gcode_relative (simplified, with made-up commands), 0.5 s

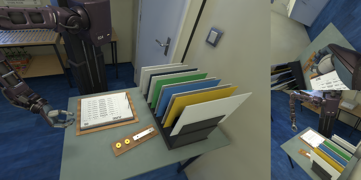R 338 -423 201, 69 72 -8, 46 -51 -73, 13, tips 13 27 104, 18 52 105, 3 52 105, -11 52 102, -23 54 91. Base. Camera 703 -518 660, -39 61 -70, 81 59 6

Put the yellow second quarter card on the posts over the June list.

G91 G1 X95.3 Y-25.4 Z42.3 A-8.0 B-10.6 C6.6 S13.4
